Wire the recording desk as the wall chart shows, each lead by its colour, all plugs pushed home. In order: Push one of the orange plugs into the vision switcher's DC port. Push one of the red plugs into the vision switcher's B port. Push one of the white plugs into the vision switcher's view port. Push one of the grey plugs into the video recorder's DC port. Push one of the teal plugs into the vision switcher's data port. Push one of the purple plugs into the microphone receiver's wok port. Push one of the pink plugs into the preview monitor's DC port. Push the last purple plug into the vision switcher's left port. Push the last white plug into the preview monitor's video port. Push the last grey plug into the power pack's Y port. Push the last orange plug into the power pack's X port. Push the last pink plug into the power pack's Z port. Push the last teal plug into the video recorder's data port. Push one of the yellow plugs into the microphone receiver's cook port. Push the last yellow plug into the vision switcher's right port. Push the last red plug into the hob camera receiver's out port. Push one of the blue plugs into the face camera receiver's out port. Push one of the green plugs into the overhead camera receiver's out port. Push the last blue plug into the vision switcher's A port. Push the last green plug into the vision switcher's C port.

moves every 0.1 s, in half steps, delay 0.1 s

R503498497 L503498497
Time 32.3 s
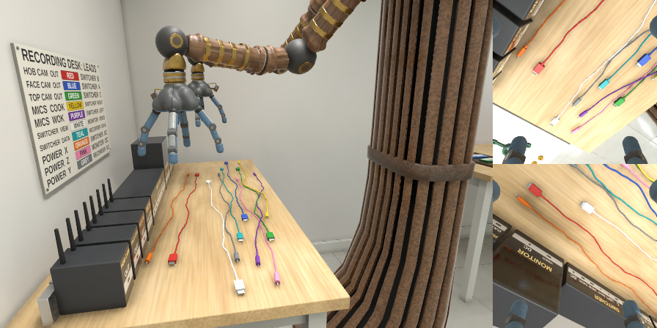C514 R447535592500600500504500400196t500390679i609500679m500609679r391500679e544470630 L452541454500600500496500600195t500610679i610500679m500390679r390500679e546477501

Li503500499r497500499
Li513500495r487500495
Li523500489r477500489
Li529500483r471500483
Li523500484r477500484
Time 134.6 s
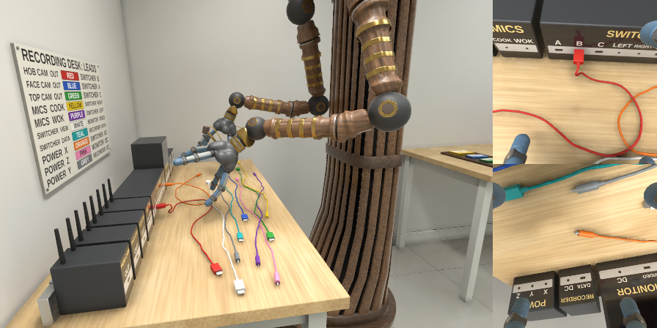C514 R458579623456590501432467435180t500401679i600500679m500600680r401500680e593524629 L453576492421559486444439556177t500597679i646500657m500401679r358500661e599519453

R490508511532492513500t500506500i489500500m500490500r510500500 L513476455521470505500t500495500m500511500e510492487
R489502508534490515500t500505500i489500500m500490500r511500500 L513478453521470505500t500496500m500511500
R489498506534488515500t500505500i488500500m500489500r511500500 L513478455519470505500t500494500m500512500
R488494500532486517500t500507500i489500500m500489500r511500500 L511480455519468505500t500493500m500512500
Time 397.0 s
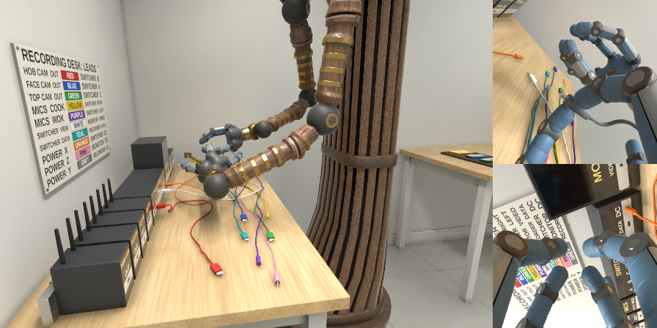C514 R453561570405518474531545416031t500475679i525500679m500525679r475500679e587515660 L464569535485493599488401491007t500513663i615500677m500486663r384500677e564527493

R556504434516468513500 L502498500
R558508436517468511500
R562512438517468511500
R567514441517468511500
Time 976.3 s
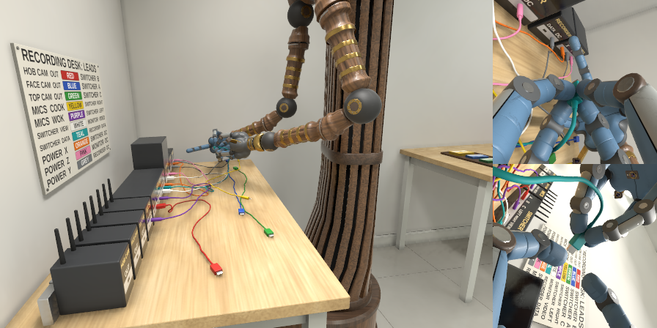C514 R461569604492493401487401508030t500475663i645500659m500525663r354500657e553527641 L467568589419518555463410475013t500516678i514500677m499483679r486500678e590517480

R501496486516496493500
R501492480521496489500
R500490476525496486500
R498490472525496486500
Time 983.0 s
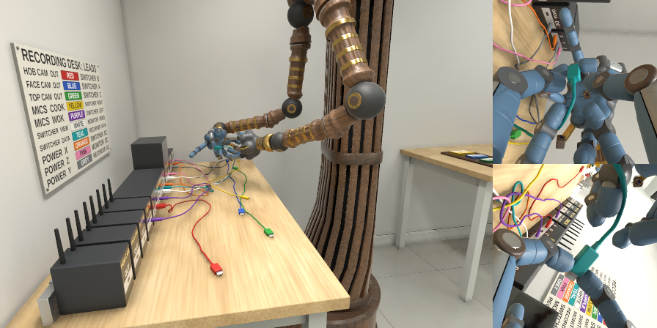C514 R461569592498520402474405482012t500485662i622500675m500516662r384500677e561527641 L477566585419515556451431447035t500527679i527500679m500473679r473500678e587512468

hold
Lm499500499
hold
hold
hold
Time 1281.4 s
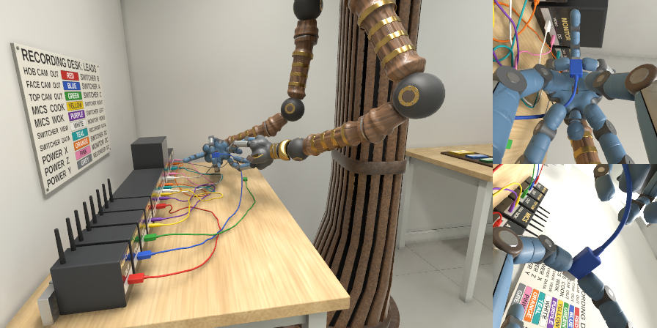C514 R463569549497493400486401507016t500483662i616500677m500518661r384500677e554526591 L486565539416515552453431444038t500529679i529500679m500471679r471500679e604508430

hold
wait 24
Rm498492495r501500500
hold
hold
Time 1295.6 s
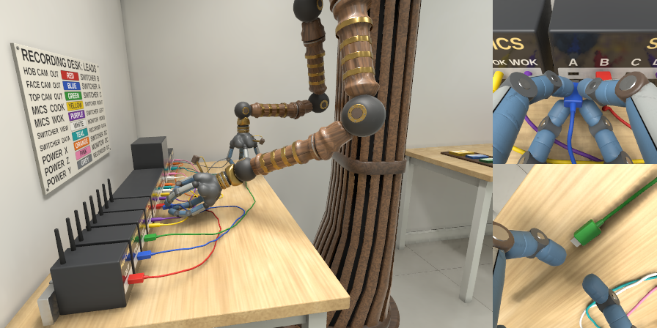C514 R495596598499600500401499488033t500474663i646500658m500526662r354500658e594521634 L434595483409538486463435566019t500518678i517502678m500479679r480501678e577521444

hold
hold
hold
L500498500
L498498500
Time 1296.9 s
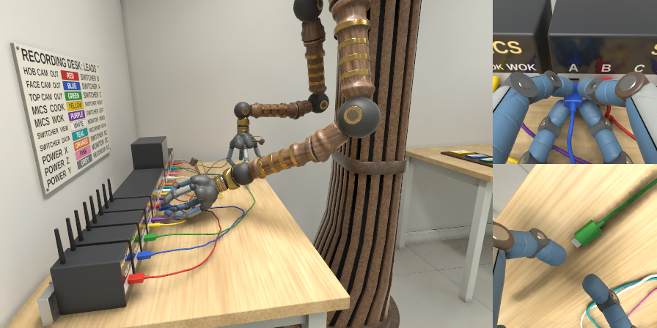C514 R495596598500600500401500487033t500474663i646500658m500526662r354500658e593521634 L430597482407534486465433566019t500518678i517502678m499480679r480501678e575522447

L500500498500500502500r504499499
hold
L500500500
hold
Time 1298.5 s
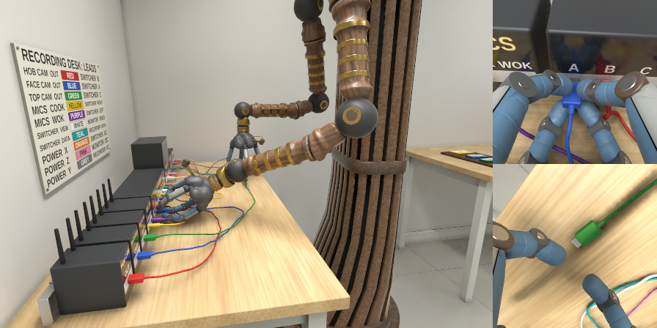C514 R495596598500600500401500487033t500474663i646500658m500526662r354500658e593521634 L428599482411543488459433562017t500516677i519502678m499480679r481499678e574522449

hold
L496506498t500498499i491498496m501509496r507501496
Lt500493496i484498491m501516491r515501492
L492506498t500487492i476498485m501524485r523501486
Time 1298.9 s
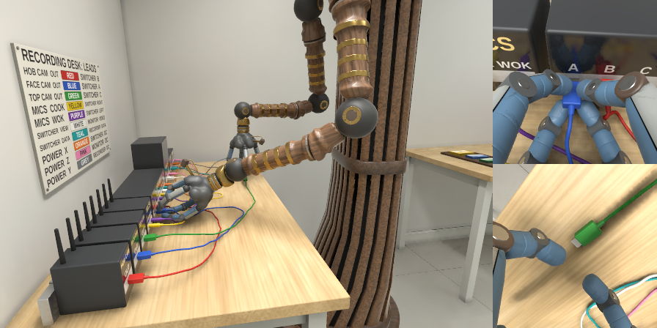C514 R495596598500600500401500487033t500474663i646500658m500526662r354500658e593521634 L427599482411544488459433562017t500516677i519502679m499480679r482499678e574522448

L490506498i475498485m501525485r523501486
L488508500
L486508500
L484508498
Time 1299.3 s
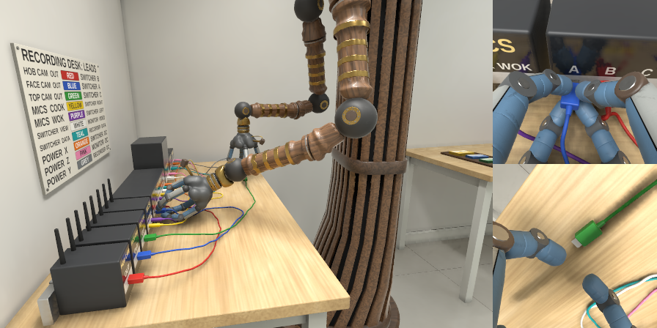C514 R496596598499600500401499487033t500474663i646500658m500526662r354500658e593521634 L427599482411544488459433562013t500514675i519502679m499482678r484498677e573523449

L482508498
L480510498
L478510498
hold
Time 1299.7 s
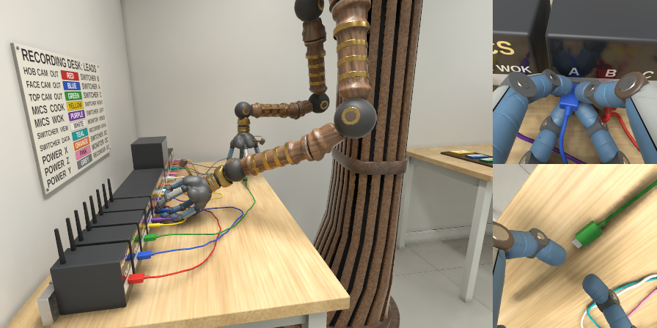C514 R496596598499600500401499487033t500474663i646500658m500526662r354500658e593521634 L426599481411544488459433562012t500514675i519502679m498482678r484497676e573523450

hold
L484508498
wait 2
L494504498t500493497i479499488m502518489r516504491
L502500500t500495498i482499490m502515491r513504493
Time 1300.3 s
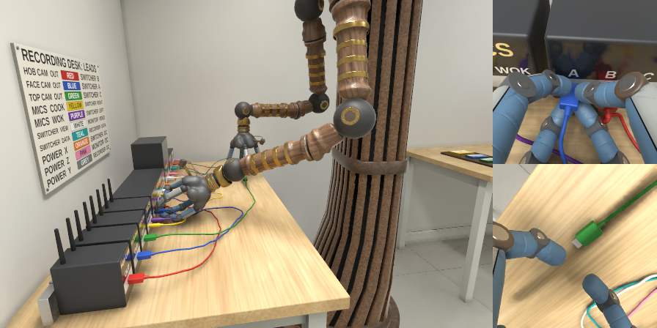C514 R496596598499600500401499487033t500474663i646500658m500526662r354500658e593521634 L426599482411544488459433562012t500514675i519501679m498482678r484497676e573523450

L502500500t500496499i484498492m502513493r511503495
L502500500i485498493m502512494r510503495
L500500500t500500499i490498495m502507496r505503497
Lt500507502i500498498m503498499r497503500
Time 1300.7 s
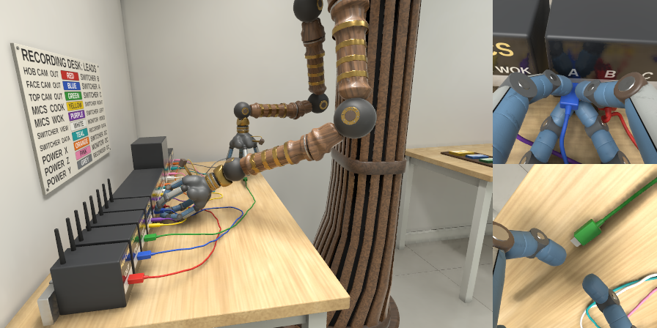C514 R495596598500600500401500487033t500474663i646500658m500526662r354500658e593521634 L426599482411544488459433562013t500514676i519502679m497482678r484497677e573523449

Lt500512503i507498500m503492501r491503502
Lt500511503i508498500m503491501r490503502
Li508498501m502492501r490503502
Lt500502500i504499500m501494500r492503501
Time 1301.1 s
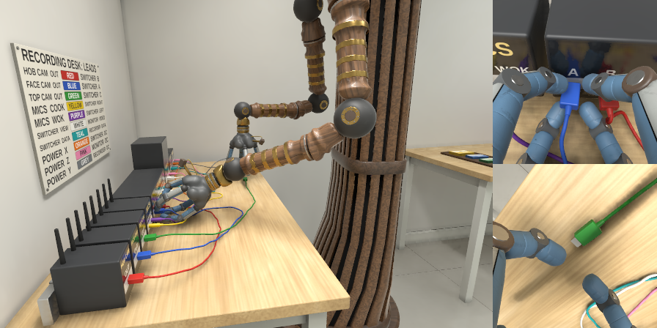C514 R495596598500600500401500487033t500474663i646500658m500526662r354500658e593521634 L426599482411545488458433562033t500527679i526500679m500474679r476499678e573523449

L502498500i501500500r494502502
L506496502i499500500r495502502
L510494504
L516490504
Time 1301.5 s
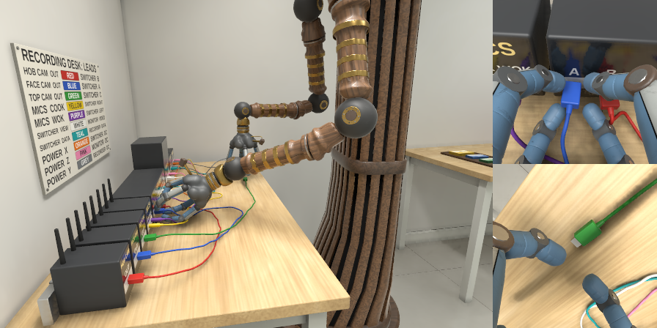C514 R495596598500600500401500487033t500474663i646500658m500526662r354500658e593521634 L427598481411545488458433561036t500527679i527500679m500471678r472500679e574522448

L524484503m500500501
L528482503m500501501r498502501
L518488504
Lm499502500r502500500
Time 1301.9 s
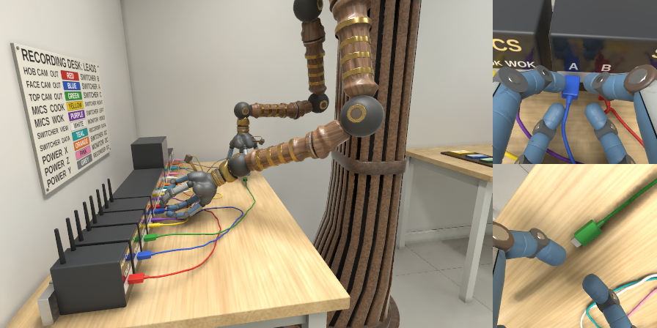C514 R495596598500600500401500487033t500474663i646500658m500526662r354500658e593521634 L431595482411545488458433562036t500527679i527500679m501471679r470501680e576521444

Lr503499499
Lr503498499
Lt500501500i501500500m500500499r501499499
L496504498496500502500
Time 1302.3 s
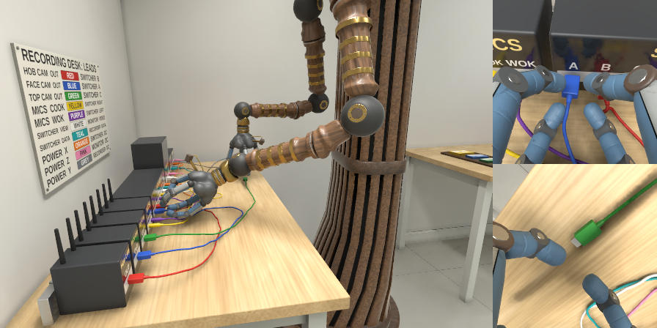C514 R495596598500600500401500487033t500474663i646500658m500526662r354500658e593521634 L431595482411545488458433561035t500527679i527500679m500472679r472500679e576521444

L490512494492502502500
L488514494494502502500
L490512494494502502500
L488510494
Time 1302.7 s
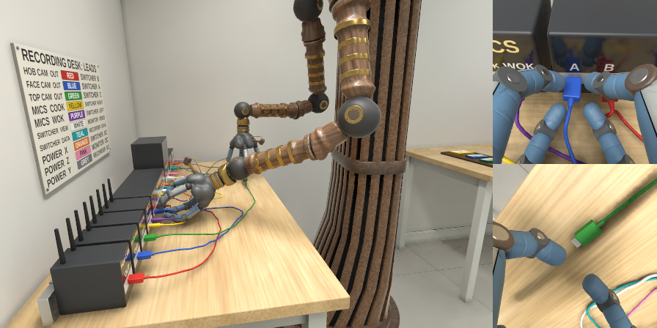C514 R495596598500600500401500487033t500474663i646500658m500526662r354500658e593521634 L429598481411543487460435565036t500528679i528500679m500473678r472500679e575522447

L488506496m500499501
L494502498
hold
hold
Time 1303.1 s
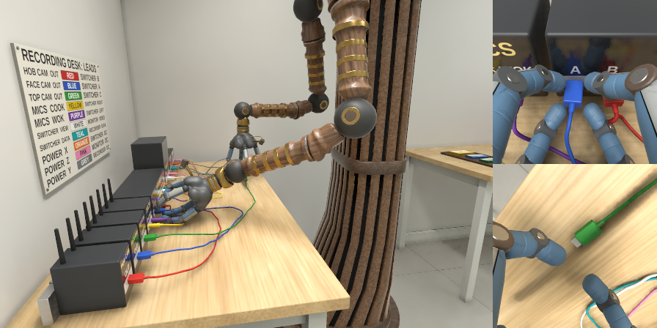C514 R495596598500600500401500487033t500474663i646500658m500526662r354500658e593521634 L427599481410542487460436565036t500528679i528500679m500472679r472500679e574523449

Lt500495500i494500500m500506500r505500500
Lt500489500i489500500m500511500r511500500
Lt500499500i498500499m500503499r502500499
Lt500496498i493500497m500508497r508500497
Lt500495498i492500497m501508497r508500497
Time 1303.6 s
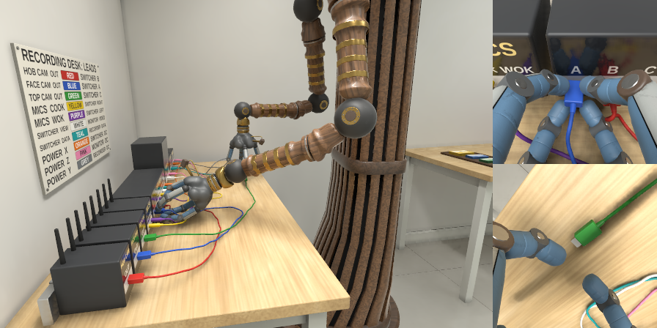C514 R495596598500600500401500487033t500474663i646500658m500526662r354500658e593521634 L427599481410542487460436566024t500523678i522500678m499479678r478500678e574523449

Lt500494499i493500498m501507498r507500498
Lt500497499m501505498
Lt500497499m501506497
Lt500498499i496500498m501505498r504500498
hold
L500500502t500497499i495500498
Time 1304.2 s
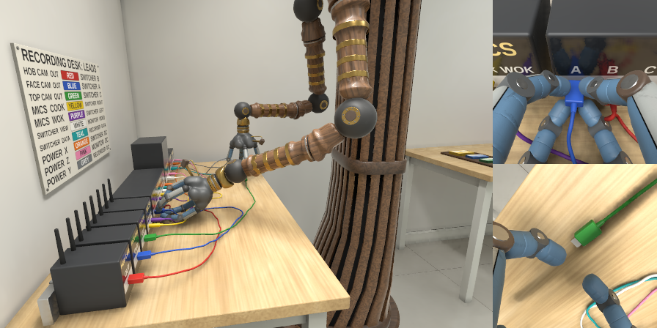C514 R495596598500600500401500487033t500474663i646500658m500526662r354500658e593521634 L427599481410542487460436566020t500520679i520500679m499480679r480500678e574523449

L498502504m501506497r505500498
L496502504t500496498i494500497
Lr506500498
Lm501506497
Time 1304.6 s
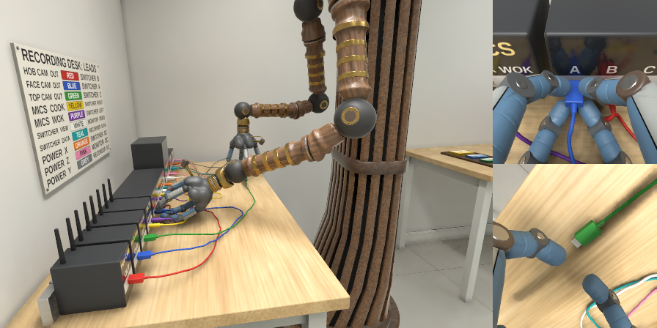C514 R495596598500600500401500487033t500474663i646500658m500526662r354500658e593521634 L427599481410542487460436566019t500519678i520500678m499481679r480499678e573523449

L498500502
hold
Lt500492496i487501494m501513493r512501493
L498502502t500486492i478501488m501522487r522501487
L496502502t500481489i472500483m501528482r528501482
L494502502
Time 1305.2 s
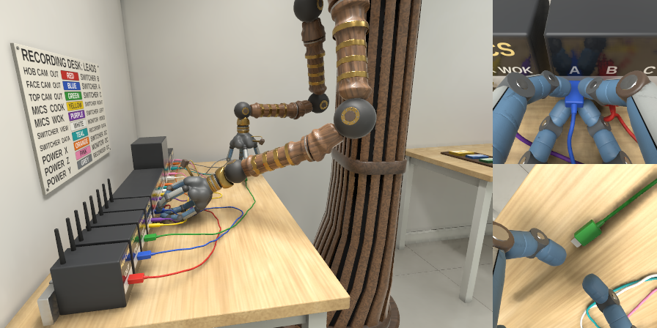C514 R495596598500600500401500487033t500474663i646500658m500526662r354500658e593521634 L427599481410542487460436566018t500519678i519500678m499482678r481499678e573523450

L492504502
L490506500
L488506500
L486506500
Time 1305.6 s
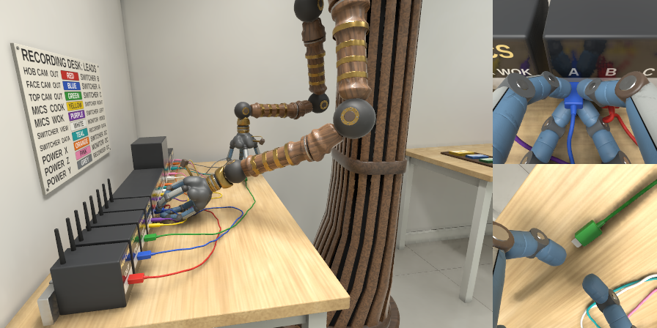C514 R495596598500600500401500487033t500474663i646500658m500526662r354500658e593521634 L426599481410542487460436566014t500517677i518499677m496484677r482498677e573523450

L486506498
L486506498
hold
hold
L498502500t500488493i479502489m505520488r521504488
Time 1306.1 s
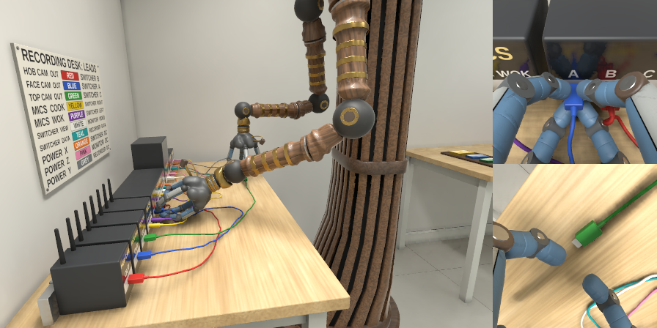C514 R496596598499600500401499487033t500474663i646500658m500526662r354500658e593521634 L425599481410541486461436566013t500516677i517498677m495484677r483496677e573523451

L506500500t500491495i483502492m505516491r517504491
L506500502t500492496i486501493m505514492r514504492
Lt500493496i487501493m504512493r513503493
L502500502t500496498i492501496m504507496r508503495
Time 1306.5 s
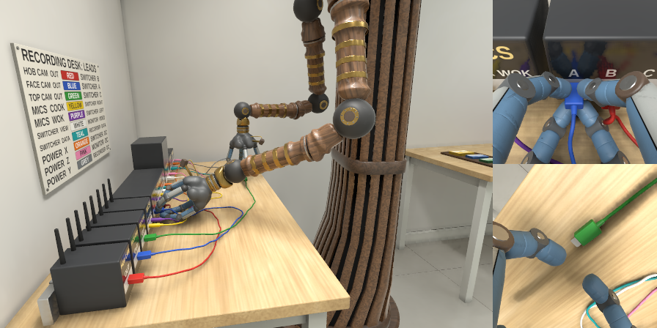C514 R495596598500600500401500487033t500474663i646500658m500526662r354500658e593521634 L426599481410542487460436566014t500517677i518499677m495484677r482497678e573523450

Lt500504500i501501499m504497499r498503499
Lt500508501i508501501m504491501r492503500
Lt500509501i509501501m504490501r491503501
Li508500502m505490502r491503502
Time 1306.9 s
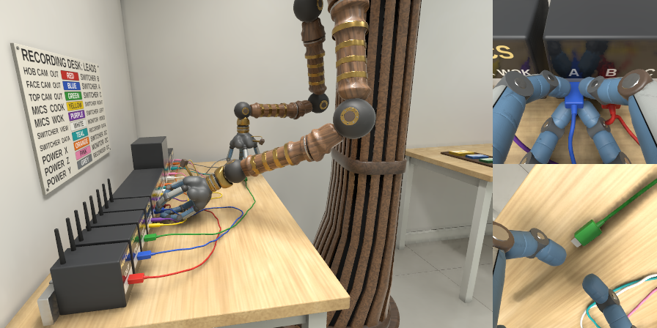C514 R495596598500600500401500487033t500474663i646500658m500526662r354500658e593521634 L426599481410542487460436566025t500523678i522500678m497479677r478499677e573523450

Lt500502501i503500501m503493502r494502502
L504496500m503495501r496501501
L508494500m501497501
L512490500
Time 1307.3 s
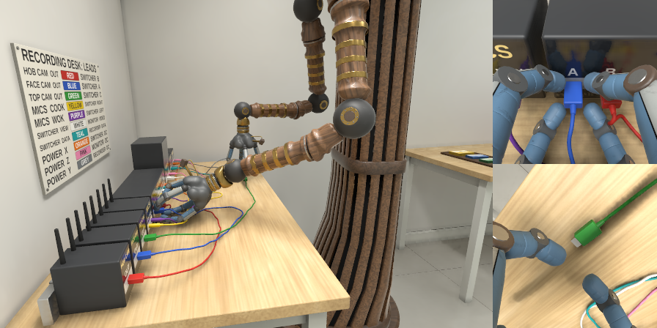C514 R495596598500600500401500487033t500474663i646500658m500526662r354500658e593521634 L426599481410542487460436566036t500527679i527500679m501471679r471500679e573523450

L518488502m500499501r500501500
L524486503m500500501r501501500
L526482505m499501500r502501500
L518488502m499502499r503501499
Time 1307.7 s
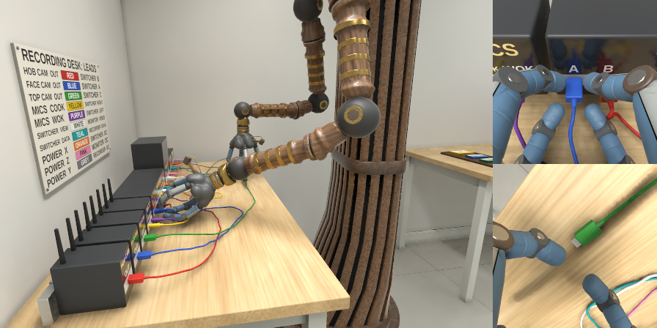C514 R495596598500600500401500487033t500474663i646500658m500526662r354500658e593521634 L430597482410542487460436566037t500527679i527500679m501470680r470500680e575522446

L508496500m499503499r502500499
hold
Lr501499500
R502502500 L504498500t500502500i501500500m500499500r499499500
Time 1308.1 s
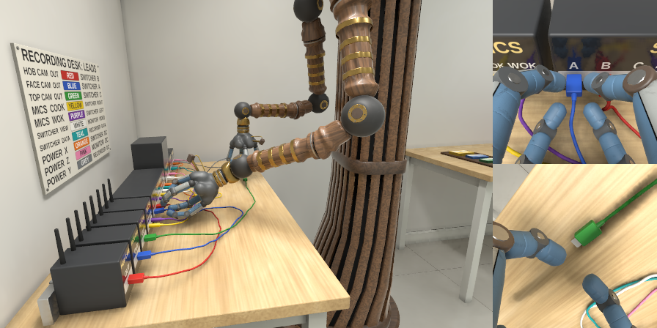C514 R495596598500600500401500487033t500474663i646500658m500526662r354500658e593521634 L432595482410542487460436566035t500527679i527500679m500473679r473501679e577521445

R504514494500506500500t500502499i498500501m500497499r502500501 L518494502
R504528490500512500500t500501500i500500499m500499500r499500500 L534488505
R504538486500516500500t500501499i499500500m500498499r500500501 L554476509502500494500i501500500
R506544486498516500500t500500501i502500499m500501501r498500499e496504492 L570466510504500490500
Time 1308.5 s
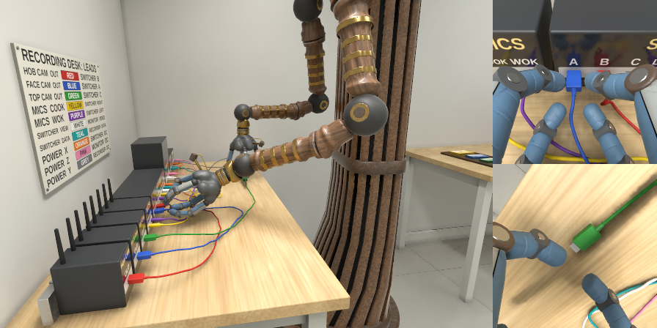C514 R495601597500600500400500493030t500475662i644500658m500525662r355500658e593522632 L437593483411543487460436565038t500529679i528500679m500472679r472500679e580519440

R504538490498510502500e496502498 L569454522508502492500
R502528496500504502500e496502498 L557448535516504498500
R502522500 L539446547524504507500e523482471
R502516502t500503500m500498500 L527450553530504513500e522488486
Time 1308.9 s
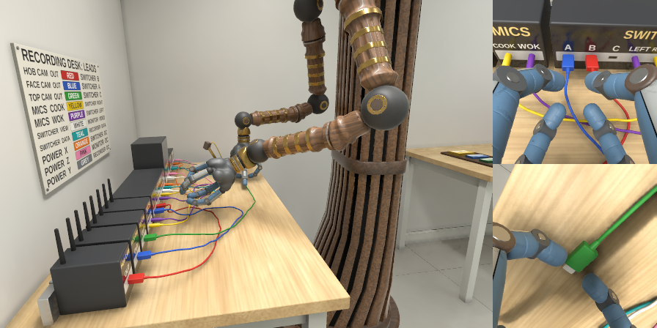C514 R496608595500600500400500500031t500475663i646500657m500525663r354500658e592522631 L449585487413548491458434562038t500529679i529500679m500472679r472500679e586514432

R502508502t500505500m500495500 L521456556534504513500
L519462554534504511500
Rt500504500m500496500 L519468554536502509500
Rt500504501m500496501 L517472550536498507500
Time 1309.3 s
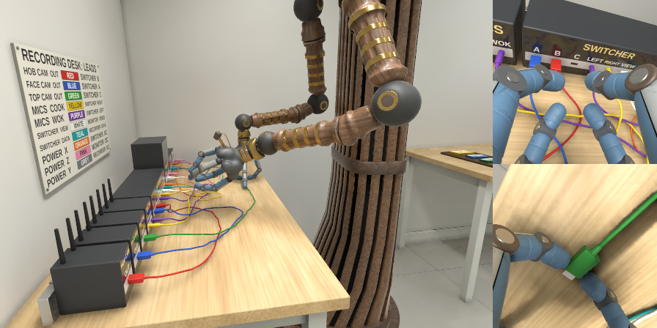C514 R496610595500600500400500500022t500480662i646500658m500521662r354500658e592522631 L455574501408540506466416541038t500529679i529500679m500472679r472500679e592513431

Rt500504501m500496501 L513476546536496505500
Rt500499500m500499499 L511480544536496505500
R502504502t500501498i497500502m500496497r503500502 L509482542536496503500
Rt500502497i492500506m500495495r508500507 L507484540536496501500
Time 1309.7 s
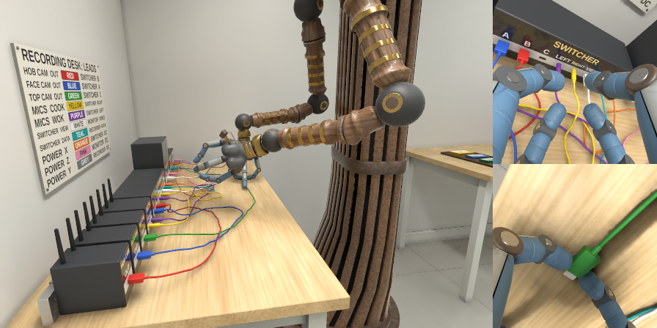C514 R496610595499600500400499500018t500482663i646500658m500520663r354500658e592522631 L457570510407534512468407519038t500529679i529500679m500472679r472500679e595514434

R502496502i492500506m500495497 L507484540536496501500
R502488502i492500506r508500506 L505486538536494501500
R502480500i492500506r508500506 L505486538536496501500
R502478500i492500505r508500506 L505484536536496501500
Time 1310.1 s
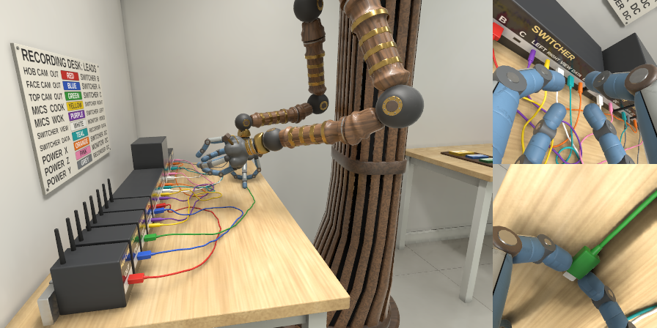C514 R496609595499600500400499500017t500482661i637500664m500519662r362500664e592522631 L458567519406530517468406491038t500529679i529500679m500472679r472500679e597515440

R502474500i492500505r508500505 L507484534536498501500
R502468500t500503499i492500505r507500505 L511486534536500503500
R502466500i492500505r504500502 L519488534536502501500e500500500
R502468500i491500505r504500502 L529488535536506501500
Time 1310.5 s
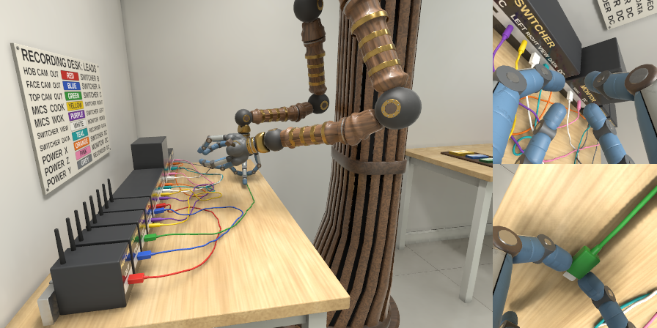C514 R496603595499600500400499500017t500482662i628500671m500519662r372500671e593522632 L459563527405523523470411465038t500529679i529500679m500472679r472500679e599516443

R502480500i491500504r500500499 L547494535532512499500
L565500533530518499500
L583506528526524497500
L591512524520526494500
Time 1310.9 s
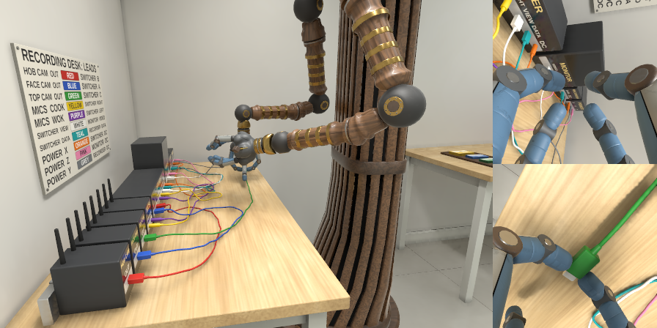C514 R496599595499600500400499500017t500482662i617500676m500519662r378500676e593522632 L469562535408517535466423447038t500529679i529500679m500472679r472500679e599514438

L574512516514522494500
L552510509508516496500
L528506503
hold
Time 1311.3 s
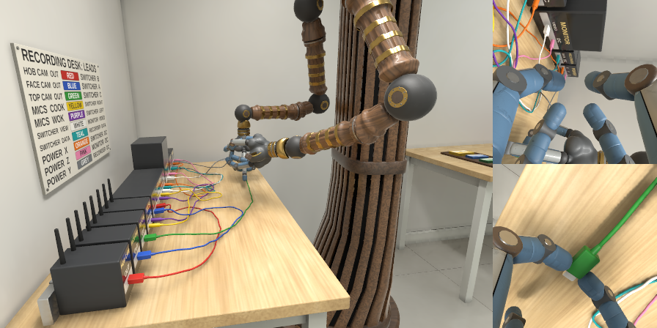C514 R496599595499600500400499500017t500482662i616500676m500519662r378500675e593522632 L485564539415516551454431445038t500529679i529500679m500472679r472500679e596509425

hold
hold
hold
hold
hold
